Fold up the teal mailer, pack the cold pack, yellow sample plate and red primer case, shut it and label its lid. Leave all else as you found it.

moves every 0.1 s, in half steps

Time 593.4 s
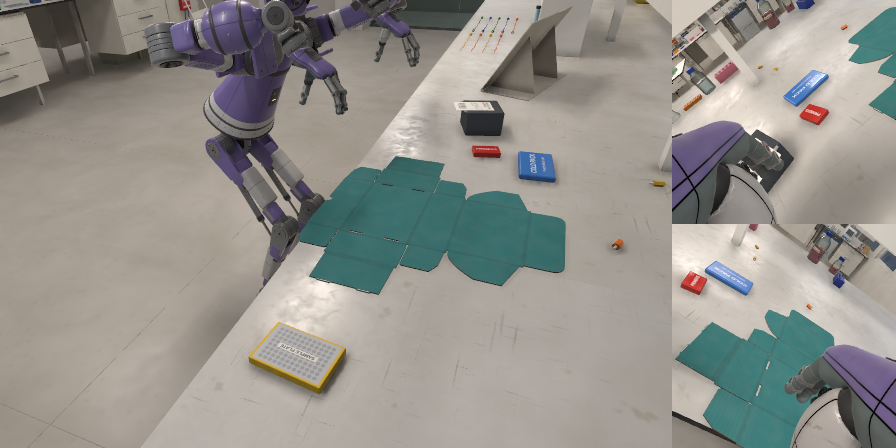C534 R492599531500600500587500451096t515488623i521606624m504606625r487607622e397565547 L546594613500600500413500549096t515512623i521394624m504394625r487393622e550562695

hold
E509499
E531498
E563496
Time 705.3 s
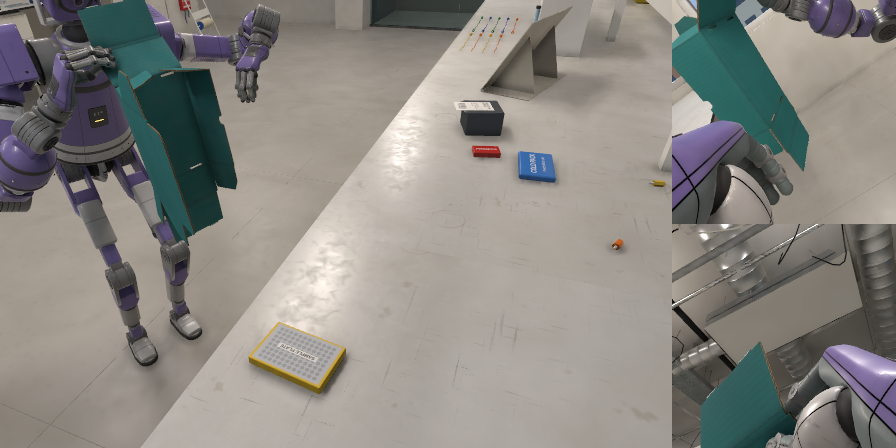C534 R381558499581483556510410458000t517540624i521553626m505549623r489544620e292643503 L437608580497600492534508594040t515481624i521426625m504426625r488425622e418595663

R502428489500496500500m501493497
R501428490501496499500
R501428493500496497500m500494497r500496497
R500430494499494499500
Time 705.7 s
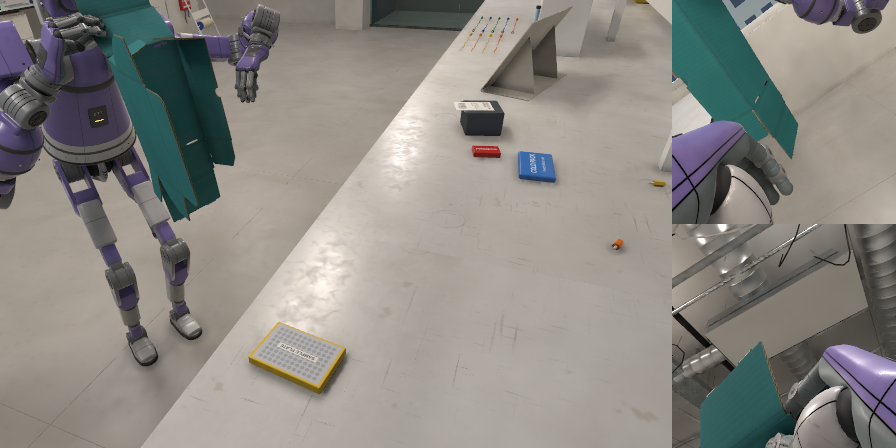C534 R381543498579482559511410458000t517540624i521553626m505549624r488544619e293631490 L437608580497600492534508594040t515481624i521426625m504426625r488425622e418595663

R500430494m499495497
R500430492500496500500
R500428494501496499500
R501430493501496499500m500494497r502495498
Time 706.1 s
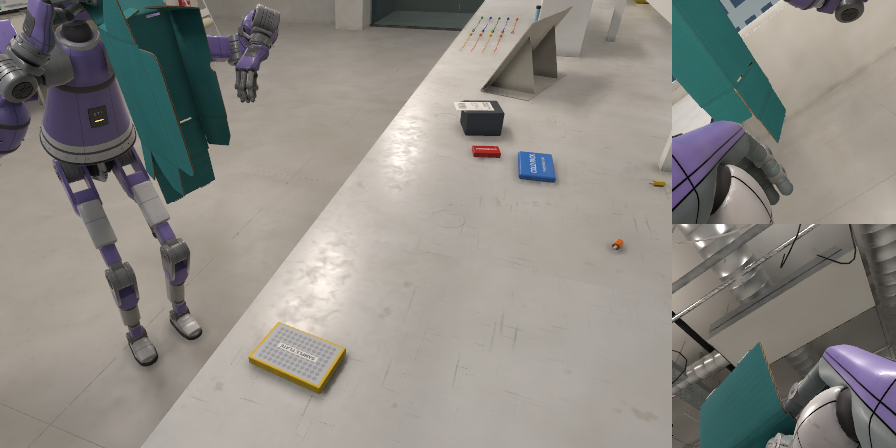C534 R381528496576482562513410458000t516540624i521553626m504549624r488544619e295618480 L437608580497600492534508594040t515481624i521426625m504426625r488425622e418595663

R500444494500496500500
R500472497
hold
R500500500
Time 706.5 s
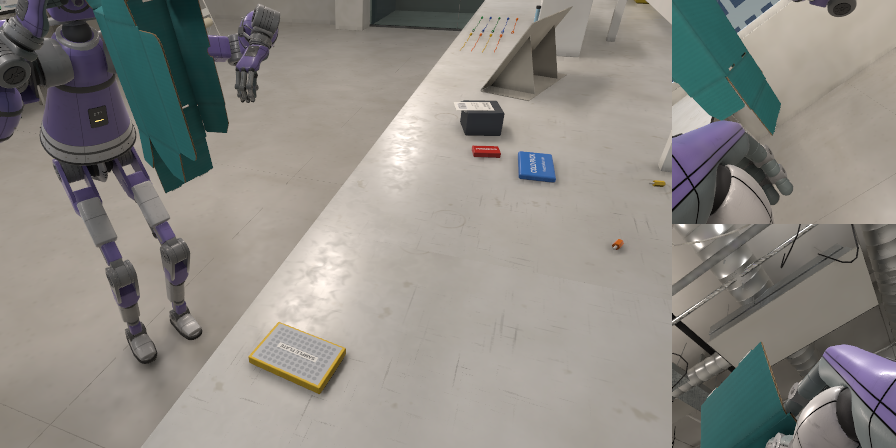C534 R381523496575482563514410458000t517540624i521553626m504549624r489543620e296611477 L437608580497600492534508594040t515481624i521426625m504426625r488425622e418595663

hold
B503500502
B509500506
B518499512
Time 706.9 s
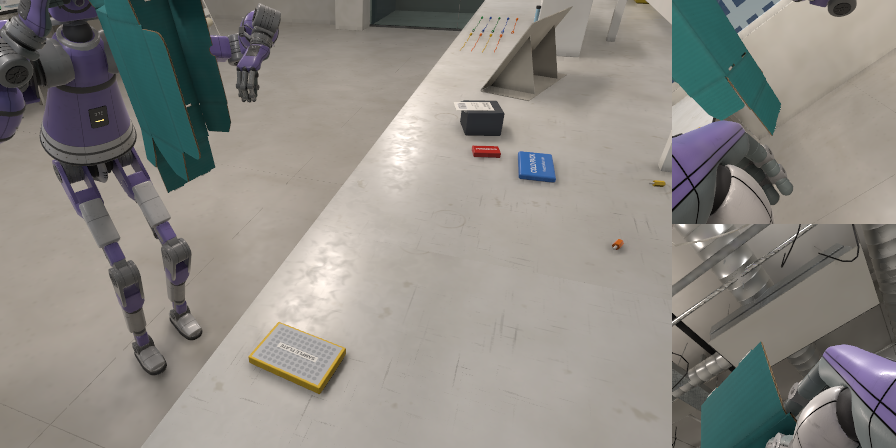C534 R383522495575482564514410459000t517540624i521553626m504549624r489543620e298611475 L438608580497600492532509594040t515481624i521426625m504426625r488425622e419595663

B529499519
B539499525
B547499530
B554499535
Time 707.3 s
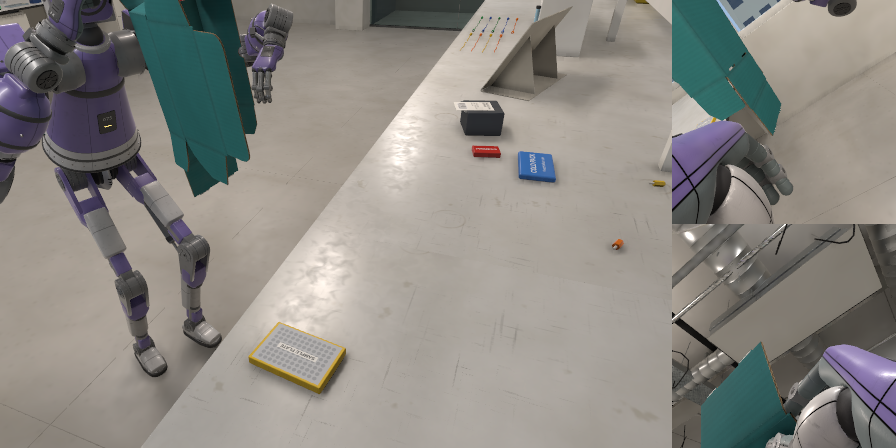C534 R402523488570482570517410460000t517540624i521553626m504549624r489543620e316611463 L450608577498600492525509596040t515481624i521426625m504426625r488425622e423595658

B559499539
B564499542
B567500544
B569500545
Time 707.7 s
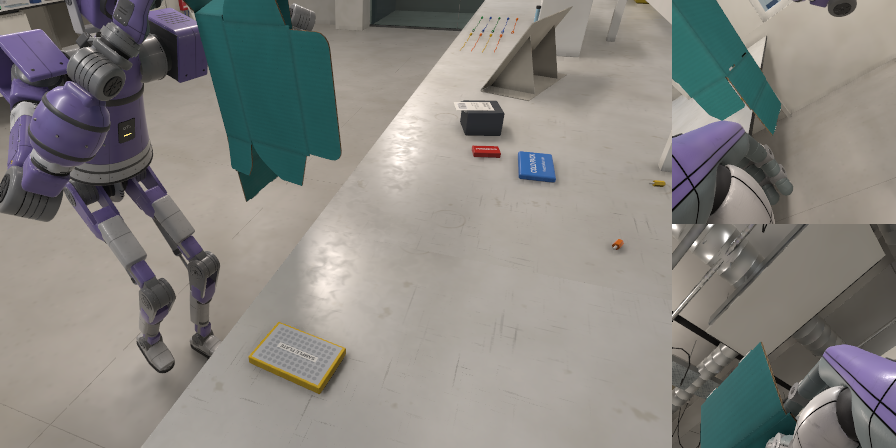C534 R434523479560482578522410462000t517540624i521553626m504549624r489543620e351611444 L471608574499600492512509599040t515481624i521426625m504426625r488425622e433595651

B569500545
B568499545
Rt495536480m501495498r500495496 B564499543
B561499540
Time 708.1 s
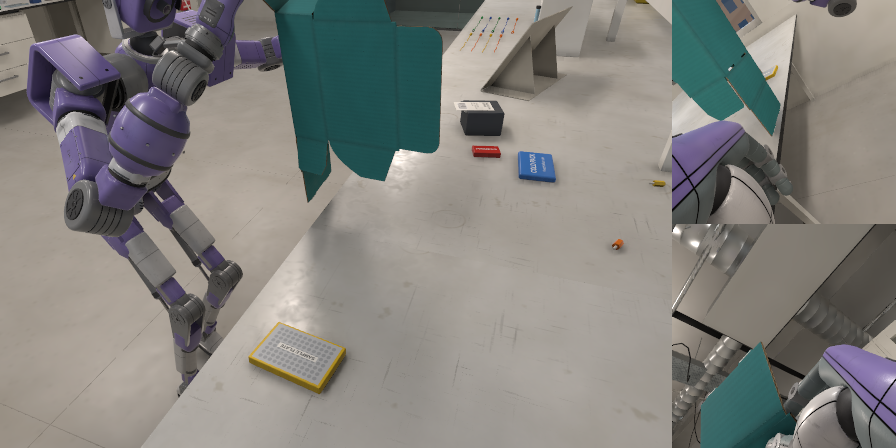C534 R468523475549482585527410466000t516540624i521553626m504549624r488543619e390611430 L492608574500600491499509600040t515481624i521426625m504426625r488425622e444595646

B555499536
Rm500496498r502494497 B549499532
B542499528
B532499521
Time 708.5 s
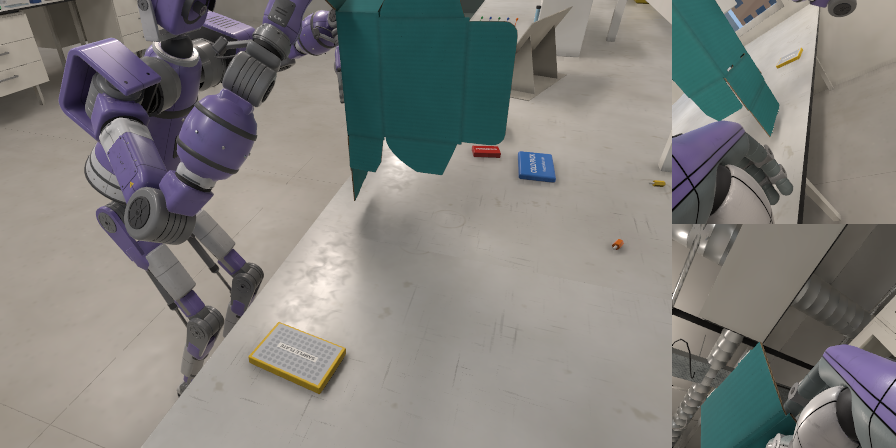C534 R492523475541482589530410468000t516540624i521553626m504549624r488543619e421611422 L506608575500600492490508599040t515481624i521426625m504426625r488425622e453595642

B523500515
B514500509
hold
hold
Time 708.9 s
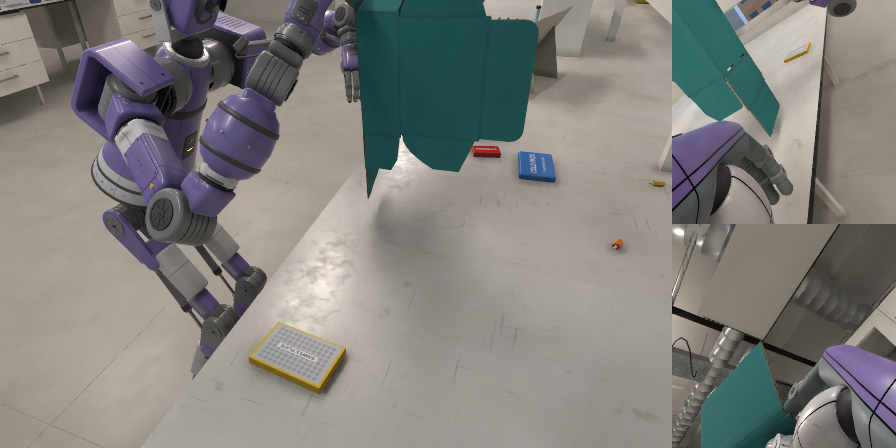C534 R498523475539482590531410469000t516540624i521553626m504549624r488543619e430611420 L510608576500600492488508599040t515481624i521426625m504426625r488425622e456595642

hold
hold
hold
hold
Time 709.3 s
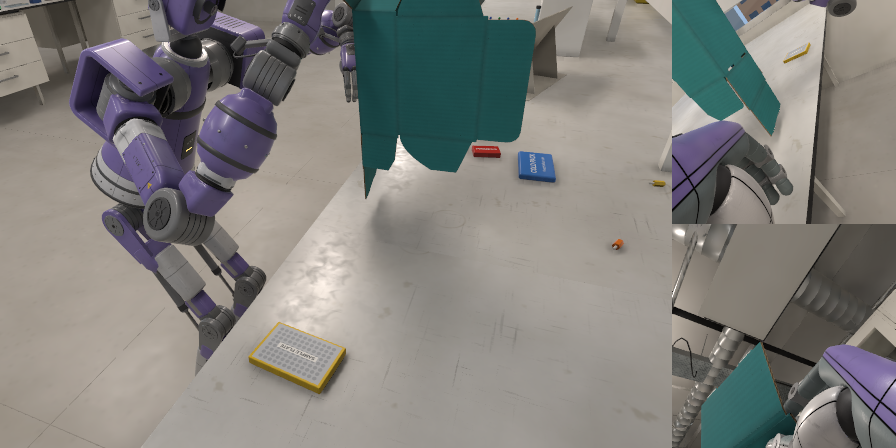C534 R498523475539482590531410469000t516540624i521553626m504549624r488543619e430611420 L510608576501600492488508599040t515481624i521426625m504426625r488425622e456595642

hold
hold
Rt496536479i497470482r502493496
hold
R510500498
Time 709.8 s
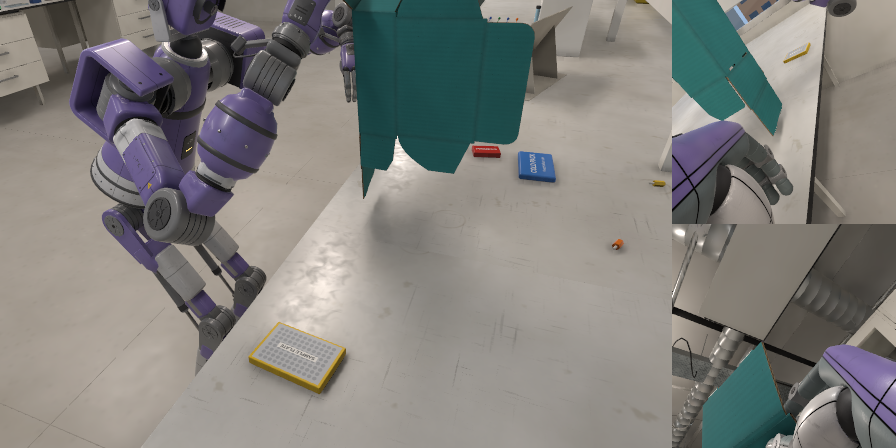C534 R498523475539482590531410469000t516540624i521553626m504548624r489542619e430611420 L510608576501600492488508599040t515481624i521426625m504426625r488425622e456595642

R535504495498500501500
R556506496
R564506495497502499500
R566506494496502500500
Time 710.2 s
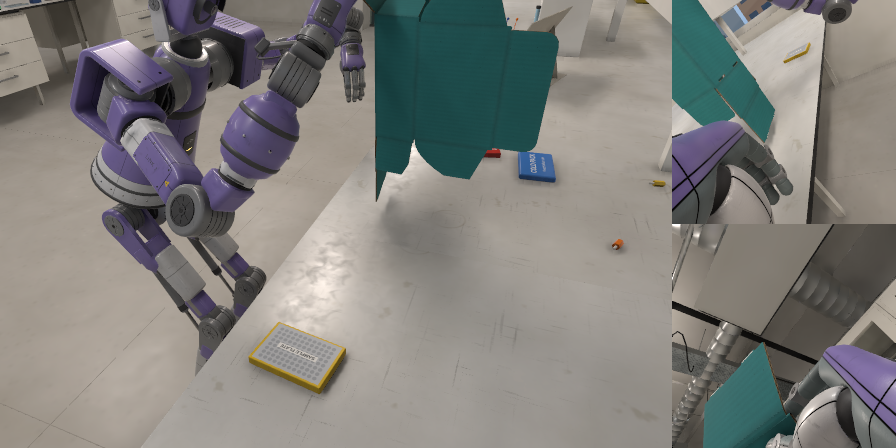C534 R509524474540484590531410471000t516540624i521553626m504548624r489542619e438612426 L510608576501600492488508599040t515481624i521426625m504426625r488425622e456595642

R565506492496502501500
R564506493498502501500
R564508493498504501500t495536479m501497499e536484527
R564506493496504500500
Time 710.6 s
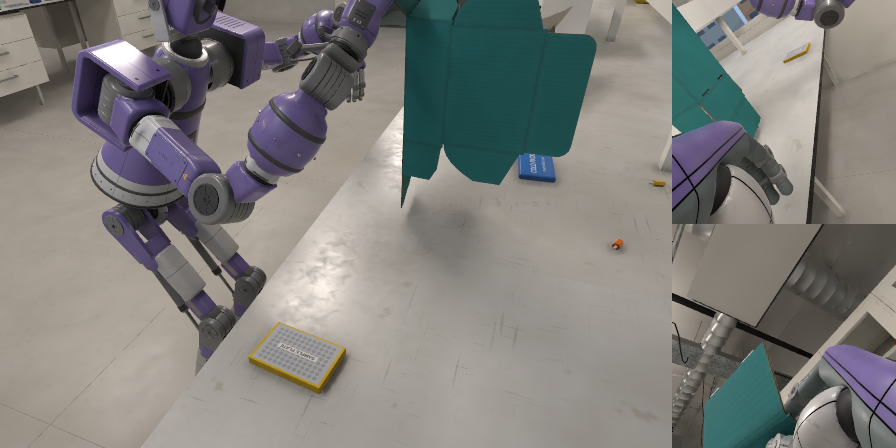C534 R523526473541487590532409472000t516540624i521553626m504548624r489542619e446610433 L510608576501600492488508599040t515481624i521426625m504426625r488425622e456595642

R565506492
R564506493498502501500m500498499
R566508494496502501500
R550510496496502501500
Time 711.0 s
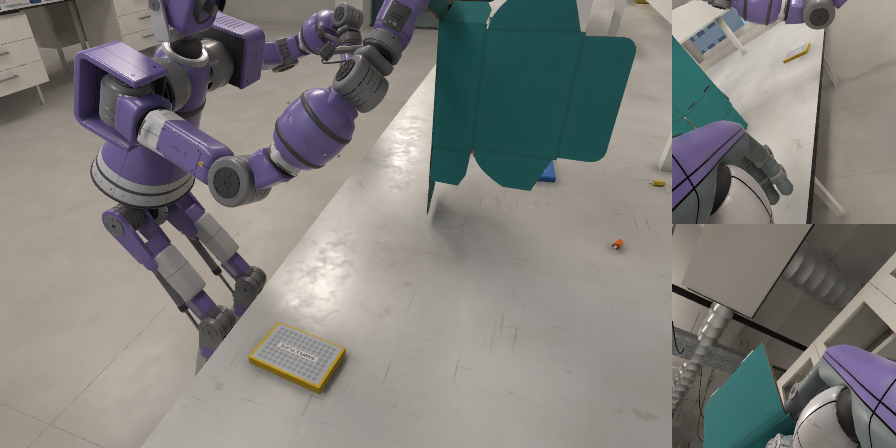C534 R537527471542489590532409475000t516540624i521553626m505549625r489542619e455604440 L510608576501600492488508599040t515481624i521426625m504426625r488425622e456595642

R519516504
R486522509499502503500
R464522512
R452520514e461538472
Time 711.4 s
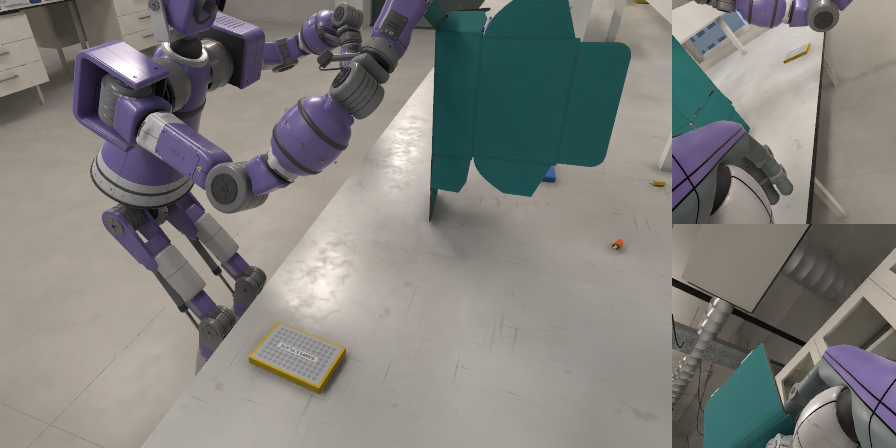C534 R534532473543491590533409475000t516540624i521553626m504549625r489543619e453607440 L510608576501600492488508599040t515481624i521426625m504426625r488425622e456595642

R446520516500500500500e459538471
R446522516501500502500
R444522517r502491494
R443522518501498502500
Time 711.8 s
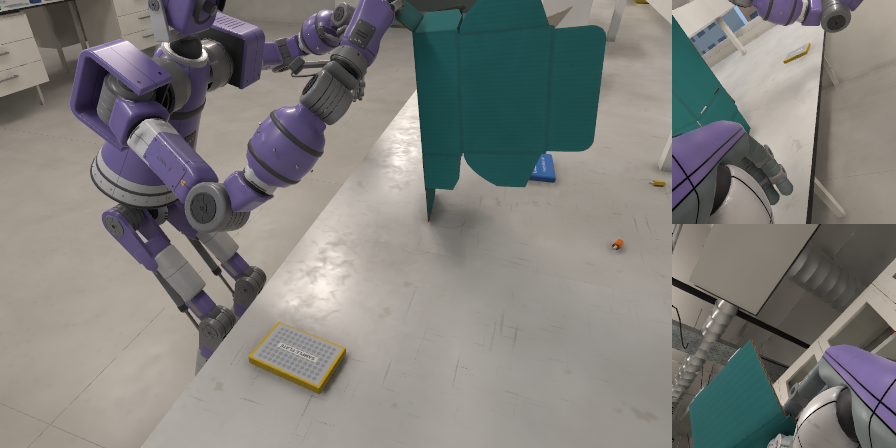C534 R521535477544491589533409474000t515540624i521552625m504550625r488547621e444614434 L509608576501600491488509599040t515481624i521426625m504426625r488425622e456595642

R443524518i497472484r502488492
R441526520501498504500
R443528520501500504500i497473484r501488492
R444530517t497536480i497474485r500488492
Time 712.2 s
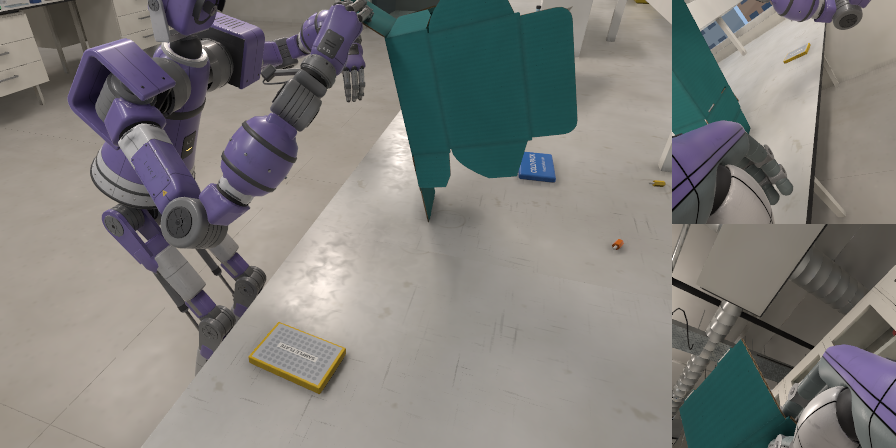C534 R508540481544491589534410474000t514540624i521551625m504552626r488550622e433620428 L509608576501600491488509599040t515481624i521426625m504426625r488425622e456595642

R443536520501500504500
R444538522m500494497r502485491
R443538520500500504500t498535480i497475485r499487491
R447544518500502504500
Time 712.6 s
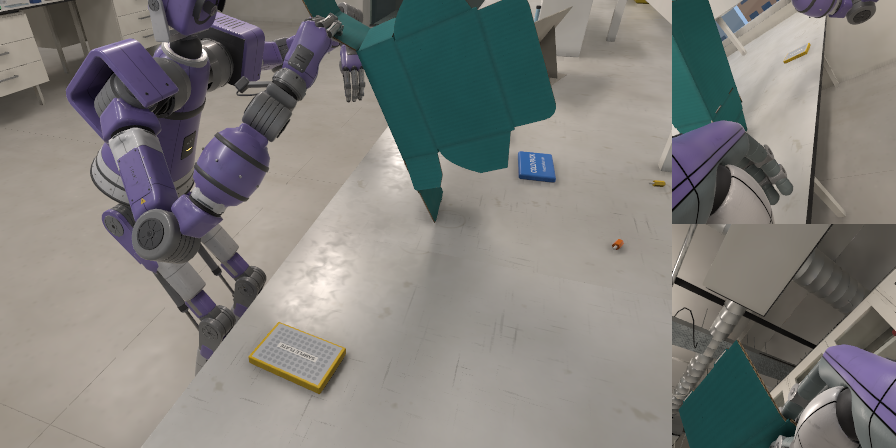C534 R496548485545492589536410473000t514539624i521551625m504551625r491549620e421624424 L509608576501600491488509599040t515481624i521426625m504426625r488425622e456595642

R458554518501502504500
R464562518501504502500t499536480r498493494
R467568519501504502500e443556535
R472558515
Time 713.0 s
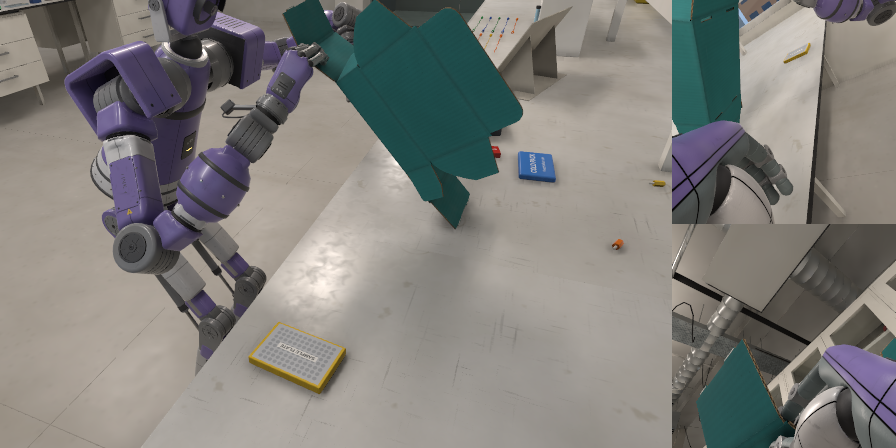C534 R488561489548491587537411471000t513539624i521551625m504551625r488548617e408633427 L510608576501600491488509599040t515481624i521426625m504426625r488425622e456595642

R486532508500502500500
hold
R501500502
Rt500537479r502494497
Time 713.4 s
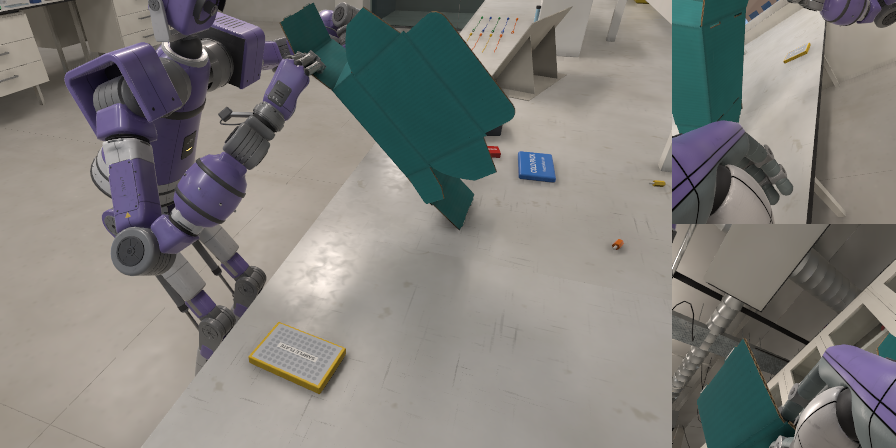C534 R487563490548491587536411471000t513539624i521551625m504551625r487548617e405637430 L510608576501600492488508599040t515481624i521426625m504426625r488425622e456595642

R499510503499498503500 L502500495500502500500
R498536505497496510500 L509500484500504500500
R497558508495494515500 L513498473498506501500
R495566510494494517500 L513498467498508501500
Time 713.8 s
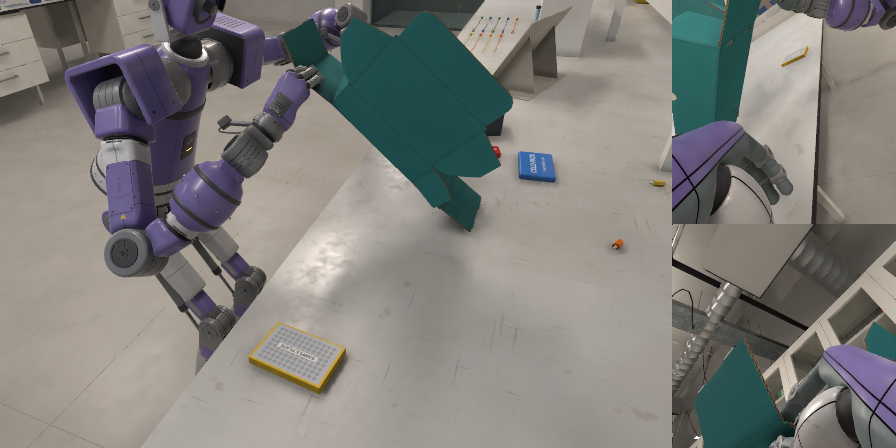C534 R486572491546497589544414474000t514539624i521551625m504551625r488549618e400638431 L511608572500600491492509599040t515481624i521426625m504426625r488425622e458590642

R497564510496494517500 L516498468497510499500
R497564508498494516500 L516498468497508499500
R499566503497494514500e466514517 L516498468497508499500
R501568497501496513500t501537480m501494497r501494497 L516498468497508499500
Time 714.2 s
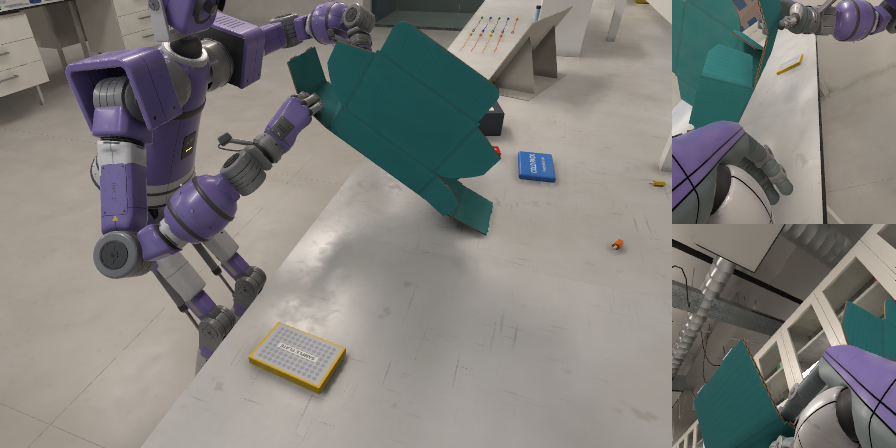C534 R486587492542504590554419478000t514539624i521551625m504551625r488549618e393641434 L515608565500599490498510599040t515481624i521426625m504426625r488425622e462576641

R502568495502496510500 L516498468496510500500
R502568495504496509500 L516498468496510500500
R502566495504496509500 L516498468498508501500
R504568494504498509500 L515498466498508501500
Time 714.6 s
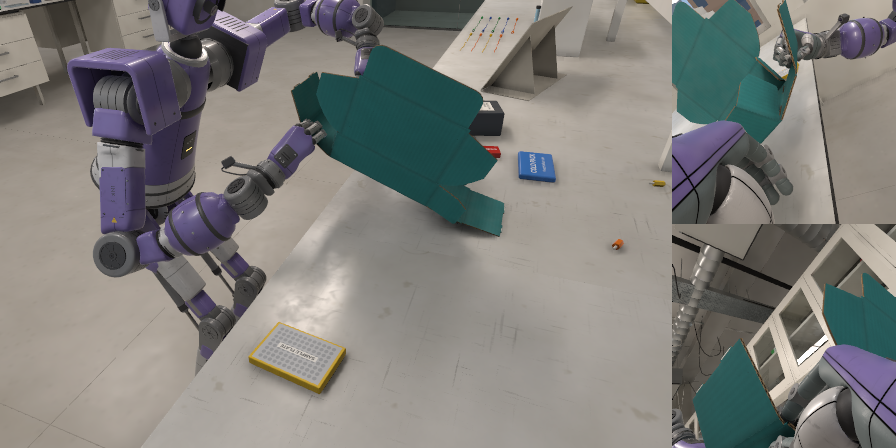C534 R486601491540504592560423477000t514539624i521550625m505551625r488549618e387647444 L518607558498599488505512599040t515481624i521426625m504426625r488425622e467562636

R502566495504498509500e480512527 L515498466497508499500
R501560497504498509500t502537479i497476486 L516498468497508499500
R499554498503498507500 L516498468497510499500
R501552497501498508500 L516500468497510499500
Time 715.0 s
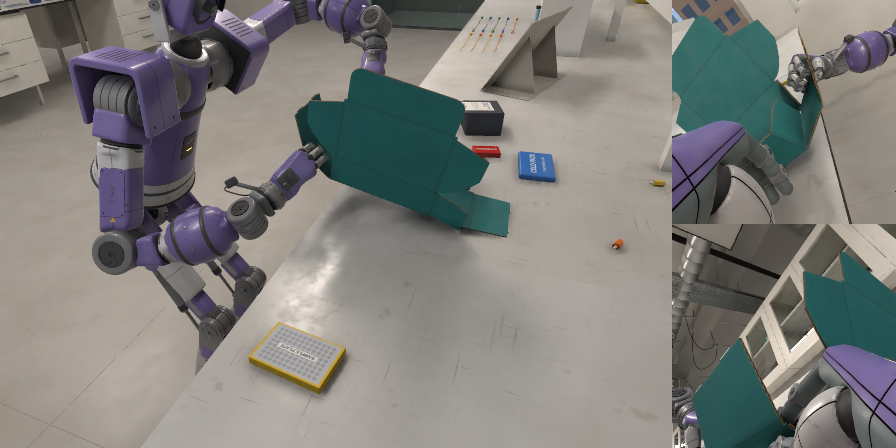C534 R486614491539504592565428476000t514539624i521550625m505551625r488549618e383650450 L521607551498599487512514598040t515481624i521426625m504426625r488425622e473555630

R501552497501498508500 L516500468498508501500
R499550498503498507500 L516498468498508501500e530494471
R499546498503498507500 L514498469497508499500e527504477
R502538499t503537479 L514498469497508499500e527508477
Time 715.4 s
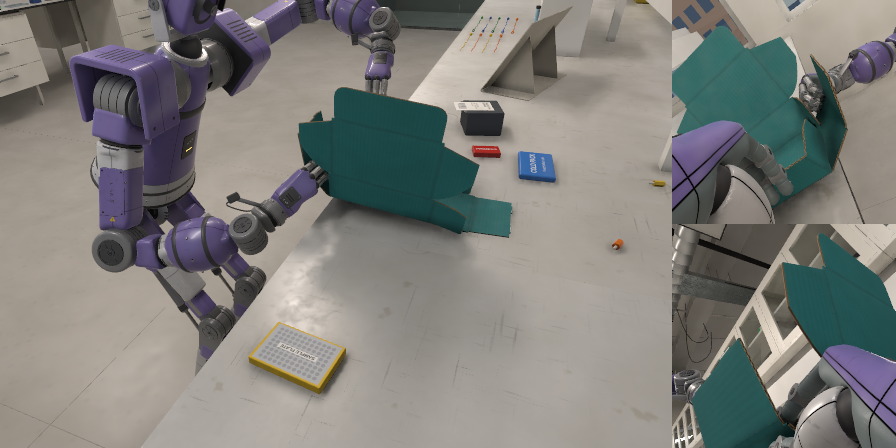C534 R486624490537505593569432476000t514539624i521550625m505551625r488550619e380651454 L524606544497599485518515597040t515481624i521426625m504426625r488425622e479553624

R502530499502500506500 L516498468497508499500e529508474
R502526499502500506500 L516498468498508501500e529512474
R502526499500500506500 L516498468496508501500e528510472
R502526499502500506500 L516500468497510499500e525506471
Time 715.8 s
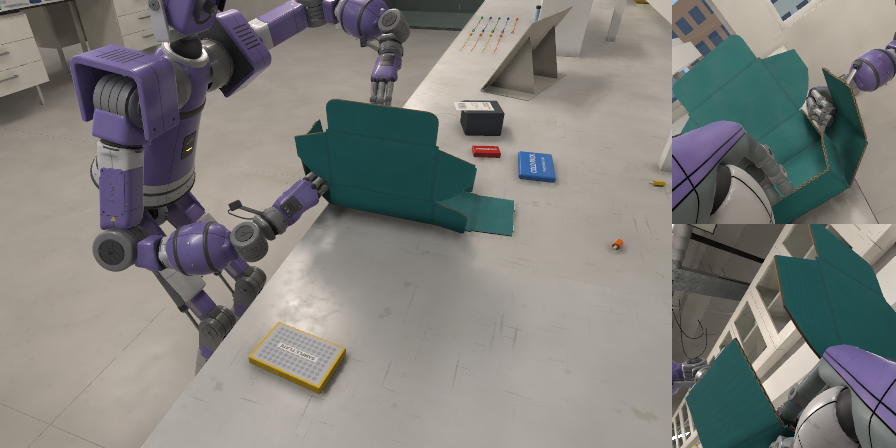C534 R486630490538505593571434475000t514539624i521550624m505551626r488551619e380651456 L528606538496599484524517596040t515481624i521426625m504426625r488425622e485555618

R502524499502498506500 L513498472497508499500e522506474
Rt505538479i497478487m500493496 L505498485e510502488
R500502500501500502500
R498500501
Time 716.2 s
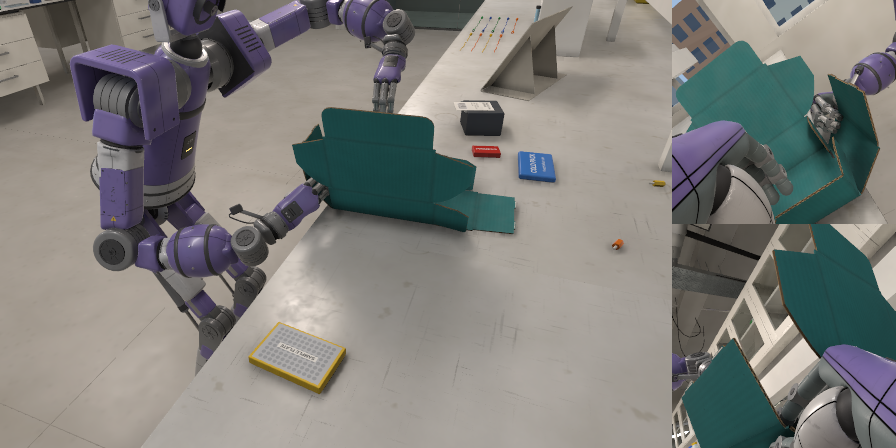C534 R487632490538505593572435475000t513539624i521549624m505552626r488552619e380652457 L529606535495598483527517595040t515481624i521426625m504426625r488425622e488556614

hold
hold
Le504520505
Le507538508
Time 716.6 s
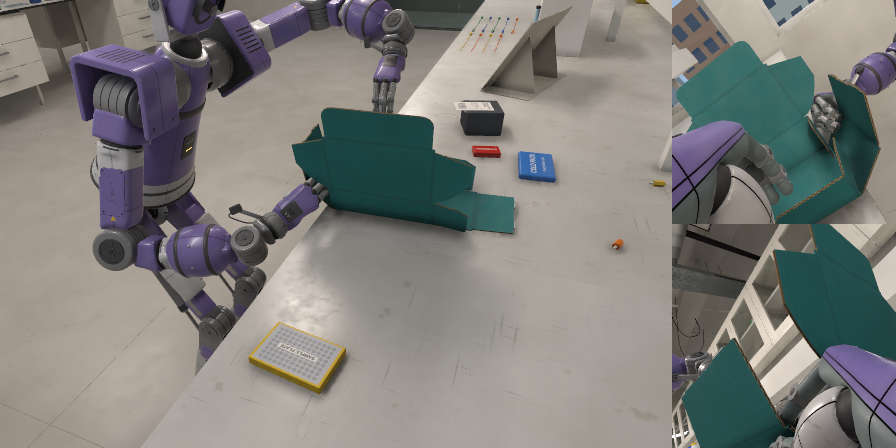C534 R486632490538505593572435475000t513539624i521549624m505552626r488552619e380652457 L529606535495599483527517595040t515481624i521426625m504426625r488425622e488557615

L503502501e507544508
Le507542506
Rt506538479i497479488m500492496r501491494 Le506538504
Le504534505
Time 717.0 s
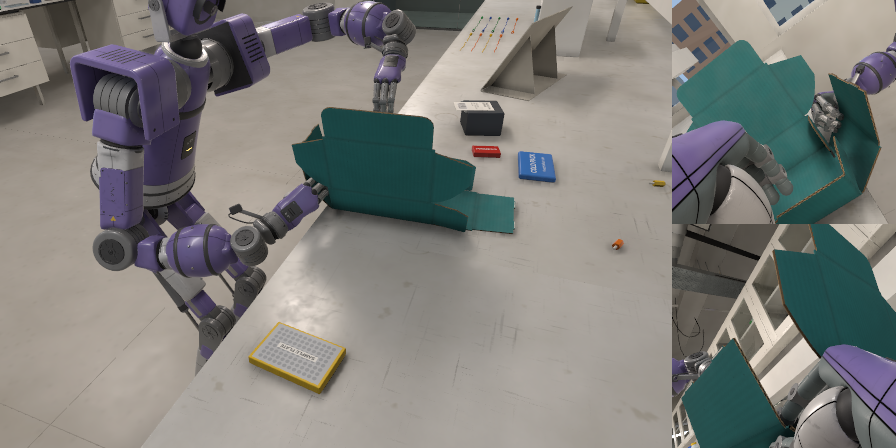C534 R486632490538505593572435475000t514539624i521549624m504552626r488552619e380652457 L529606535496599483526517595040t515481624i521426625m504426625r488425622e490566616

Le507532502
Re500502496 Le506536498
Le507536495
Le505534496
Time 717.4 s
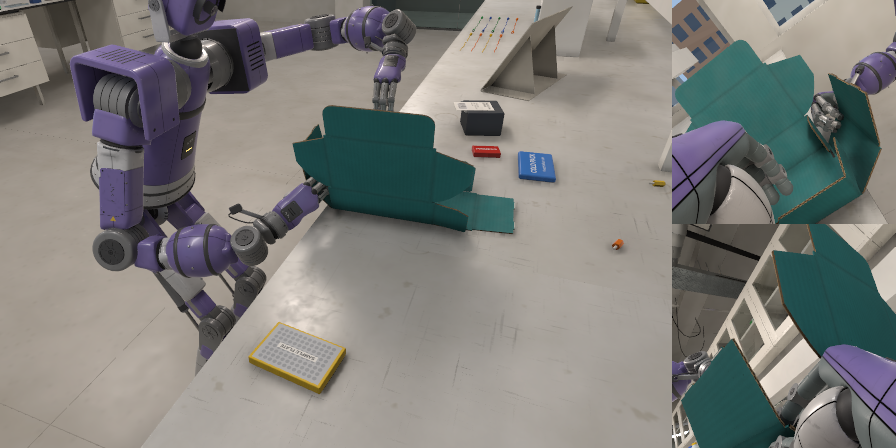C534 R486632490537505593572435475000t514539624i521550624m504552626r488552619e380652456 L529606535496599483526517595040t515481624i521426625m504426625r488425622e491573616

Rt507538478m501491495r501492495 Le503538497
hold
hold
hold
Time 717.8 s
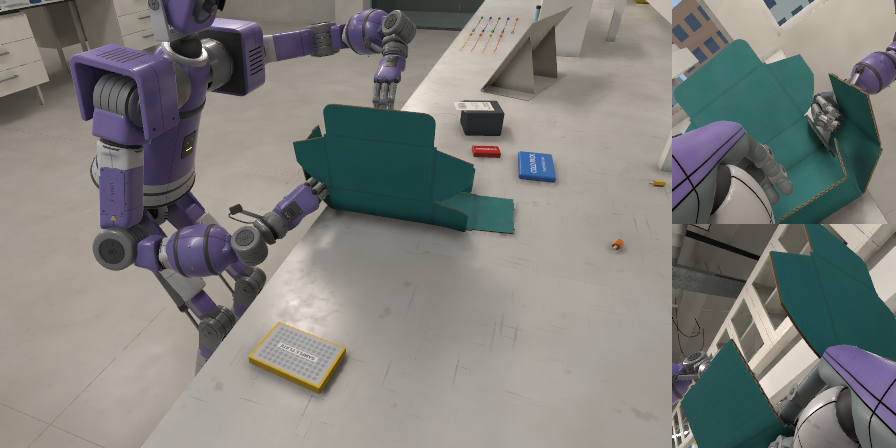C534 R486632490537505593572435475000t514539624i522550624m504552625r489552618e380651457 L529606535496599483526517595040t515481624i521426625m504426625r488425622e491578616

hold
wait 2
Rt508538478r500493496 L501500502
L502498506501500497500
L507496512502498495500
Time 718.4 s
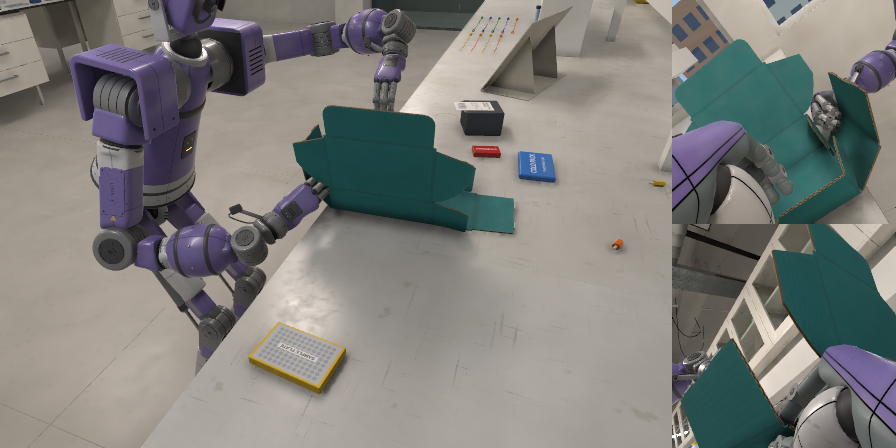C534 R486632490537505593572435475000t514539624i522550624m504552626r489553619e380651457 L530606536497599484527516595040t515481624i521426625m504426625r488425622e491578616

L509494518504496494500
L510494522503494492500e489488515
Ri497480489 L511492528503494492500e486480518
L514490535505494490500e486478518
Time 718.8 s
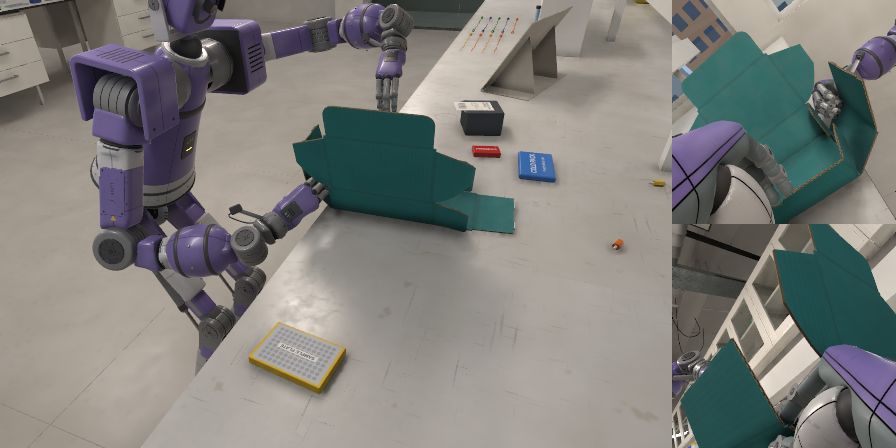C534 R486632490538505593572435475000t514539624i522550624m504552626r488553619e380651457 L532604541503599487523512596040t515481624i521426625m504426625r488425622e489575619

L515488539506492487500e481478522
L516488543506490487500e478480526
L517486551506490487500e475480529
Re500498500 L516488558506488487500e469482531
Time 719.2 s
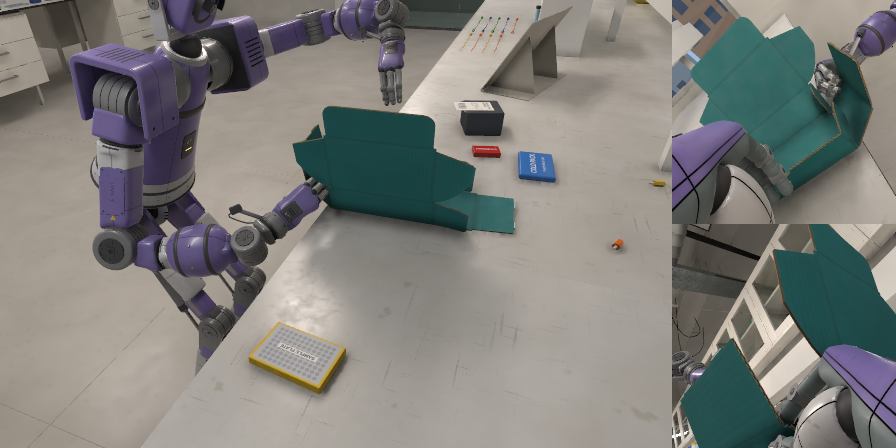C534 R486632490538505593572435475000t514539624i522550624m504552626r488553619e380651457 L536601551513599491517506598040t515481624i521426625m504426625r488425622e484571624

L515486563503488486500e462486534
L514488563503486486500e461490532
Rt509538478m500490494 L512490566501486487500e457494534
L509494567501486487500e455502534
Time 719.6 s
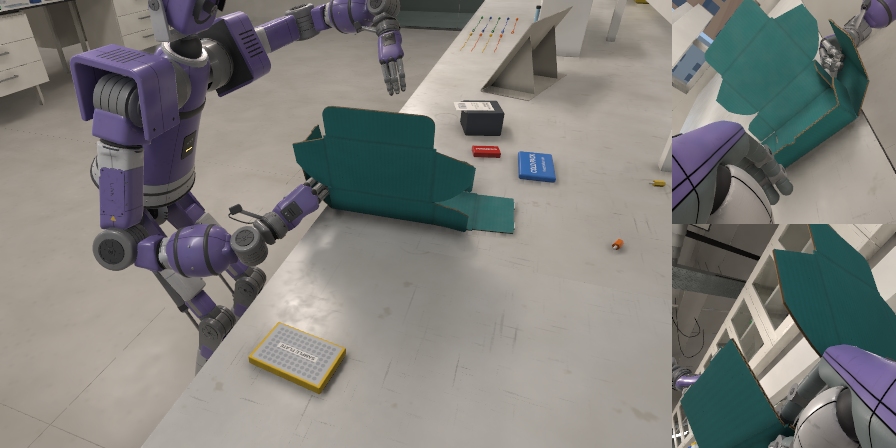C534 R486632490538505593572435475000t514539624i522550624m503552625r488553619e380652457 L539599565524597495508504600040t515481624i521426625m504426625r488425622e476569631

L507498568499486485500e453508533
L503504563497486486500e452516531
L501508559493488488500e454528531
L499514552491490488500
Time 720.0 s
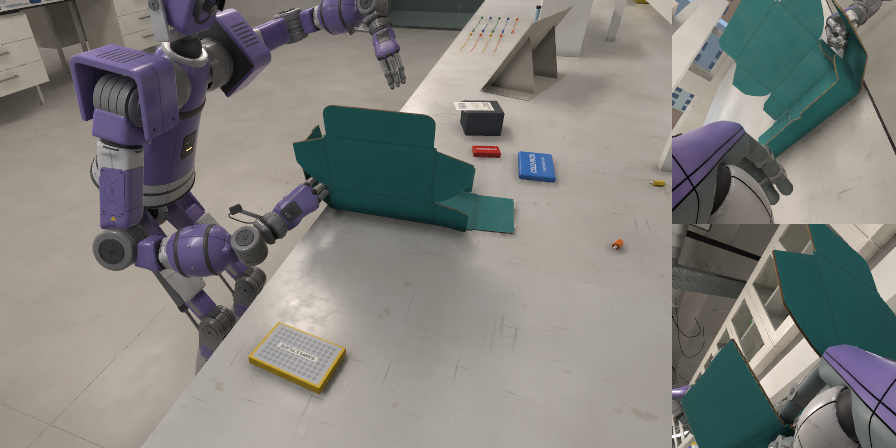C534 R486632490538505593571435475000t514539624i522550624m502552625r488553618e380652457 L540600578534594494499507600040t515481624i521426625m504426625r488425622e466572639

L499520541490490491500
Re501500497 L496526529488492490500e466550517
L496528512484496491500e474560510
L499530498482498492500e482568503
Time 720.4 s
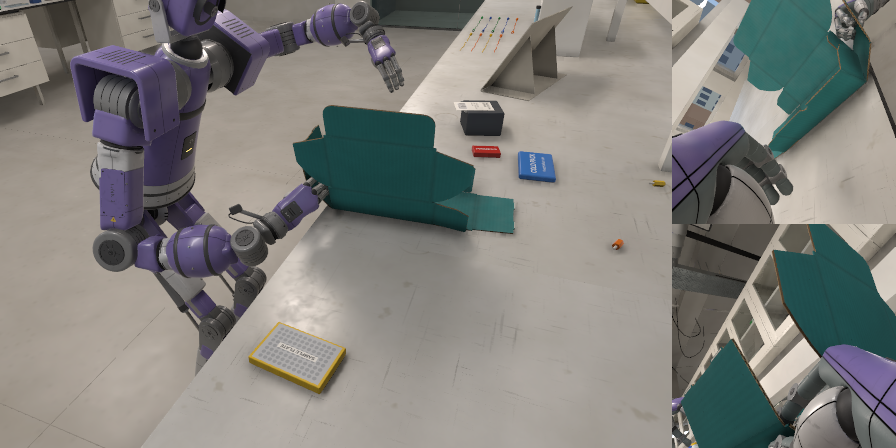C534 R486632490537505593572435475000t514539624i522550624m502552625r488553619e380652456 L540606583541590486495518598040t515481624i521426625m504426625r488425622e458583642

Rt510538478m503489494 L502532495480496499500e493568494
L509528495479494506500e502560489
L512532498479490517500e513556482
L514526497478490526500e521550477
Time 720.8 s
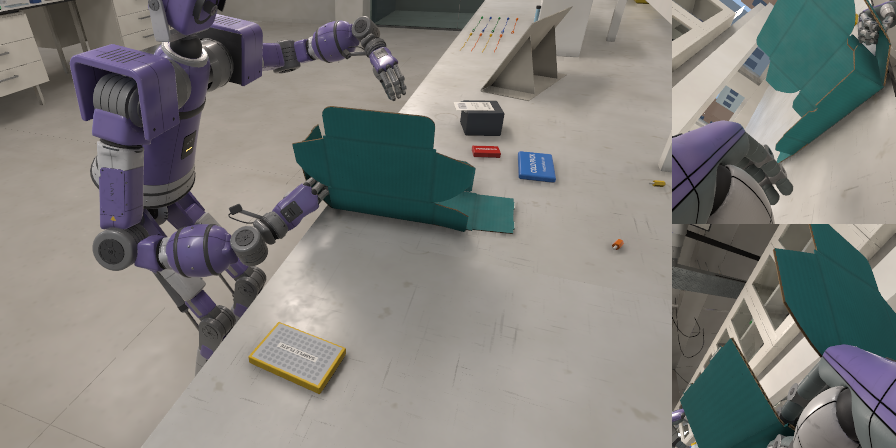C534 R486632490538505593571435475000t515539624i522550624m506552625r488553618e380652457 L541612582535590474487532594040t515481624i521426625m504426625r488425622e458596640

L515524490478492528500e530542473
L517522478480496527500e535538469
L517518466482500526500e542532465
L515514456486504525500e545526461
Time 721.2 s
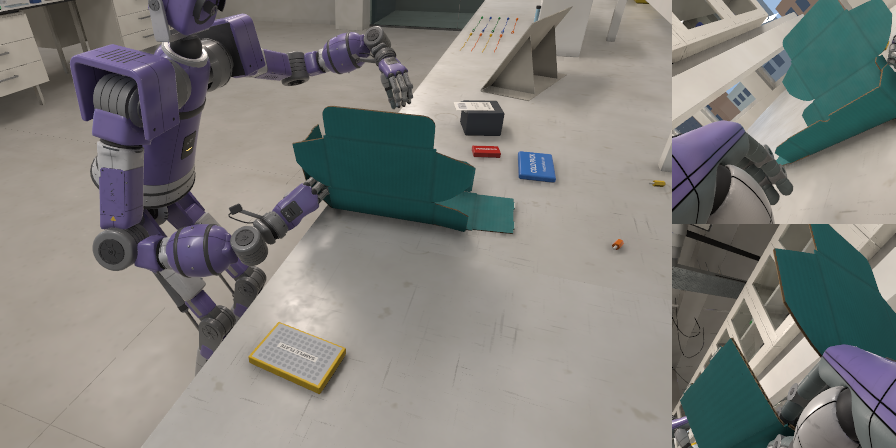C534 R486632490538505593571435475000t515539624i522550624m506552625r488553618e380652457 L544616576517591462478541588040t515481624i521426625m504426625r488425622e466604634

L515514445487510522500
L515510432491514514500
L516504423493518509500
L512498418496520506500e555502447
